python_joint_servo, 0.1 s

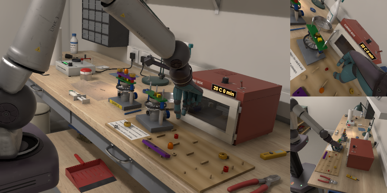R joints 21 23 10 103 37 26 -62, 570 -39 106, -1 1 -100, 94 34 0, 11, tips 15 28 125, 15 66 126, 6 44 74, -9 40 66, -21 39 59. Torso joints 666. Base. Camera -97 -702 456, 58 75 -31, 80 -59 7
arm.servo_j([0.362, 0.410, 0.170, 1.805, 0.647, 0.461, -1.089])
arm.gripper.move(0.011)
arm.move_thumb(0.015, 0.028, 0.125)
arm.move_index(0.015, 0.066, 0.126)
arm.move_middle(0.006, 0.044, 0.074)
arm.move_ring(-0.009, 0.040, 0.066)
arm.move_little(-0.021, 0.039, 0.059)
torso.move(0.666)
base.move(0.000, 0.000, 0.000)

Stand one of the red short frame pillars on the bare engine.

arm.servo_j([0.421, 0.491, 0.243, 1.842, 0.719, 0.354, -1.207])
arm.move_middle(0.006, 0.043, 0.073)
arm.move_ring(-0.010, 0.040, 0.066)
arm.move_little(-0.022, 0.039, 0.060)
